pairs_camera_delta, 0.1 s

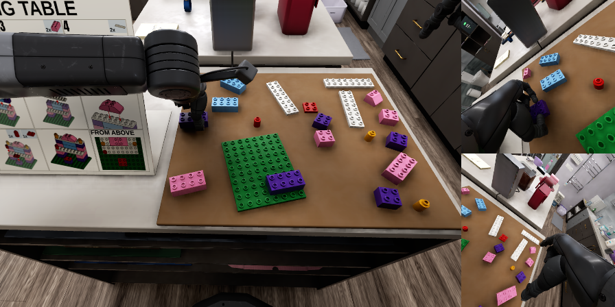R 301 -144 311, 1 60 80, 3 -80 60, 72, tips 15 -12 123, 15 105 124, 7 44 74, -10 40 66, -22 39 60. L -69 -80 512, 0 60 80, 9 80 -60, 16, tips 17 -25 107, 18 -67 108, 6 -46 62, -10 -43 55, -22 -42 51. Base. Head 2 42. Camera 387, -1 -60 -80

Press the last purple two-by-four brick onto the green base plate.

R: position x=+0 y=+0 z=+0 rotation rx=+0.0 ry=-0.1 rz=+0.0 thumb thumb_x=+0 thumb_y=+0 thumb_z=+0 index index_x=+0 index_y=+0 index_z=+1 middle middle_x=+0 middle_y=+0 middle_z=+0 ring ring_x=+0 ring_y=+0 ring_z=+0 little little_x=+0 little_y=+0 little_z=+0 | L: position x=+23 y=-5 z=-23 rotation rx=-0.1 ry=-0.6 rz=-0.8 grip=-16 thumb thumb_x=+1 thumb_y=-12 thumb_z=-5 index index_x=+2 index_y=+12 index_z=-5 middle middle_x=+0 middle_y=+0 middle_z=+0 ring ring_x=+0 ring_y=+1 ring_z=+0 little little_x=+0 little_y=+0 little_z=+0 | base forward=+0 left=+0 turn_left=+0.0 | head pan=+0.1 tilt=+0.0
